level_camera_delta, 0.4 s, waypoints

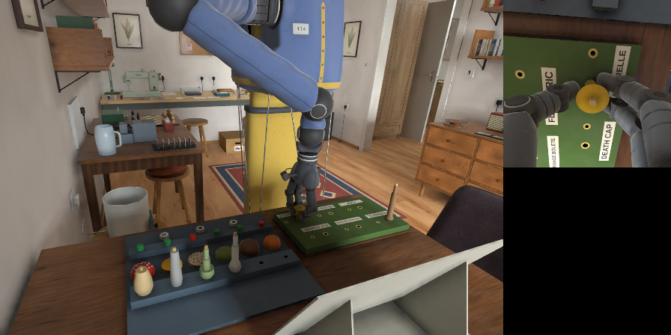R 171 484 855, -2 100 3, -38 -4 93, 19, tips 0 -21 176, 15 21 178, -15 21 178. Base. Camera 1293, 1 36 93, 100 -3 0

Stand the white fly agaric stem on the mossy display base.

R500500500500500500526t500486500i500512500m500512499 B500500500
